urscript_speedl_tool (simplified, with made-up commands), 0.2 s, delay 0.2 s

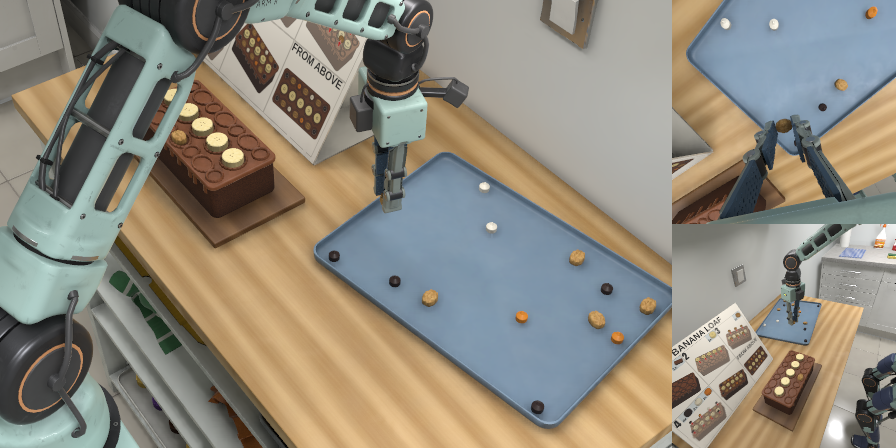R 72 958 981, 1 100 0, 29 0 -96, 24. Base. Camera 1066, 0 72 69, 100 0 0

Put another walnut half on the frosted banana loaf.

speedl(in_tool([-0.119, -0.196, -0.072, 0.00, -0.03, -0.27]), a=5)
rq_move(216)
set_base([0.000, 0.000, 0.00])
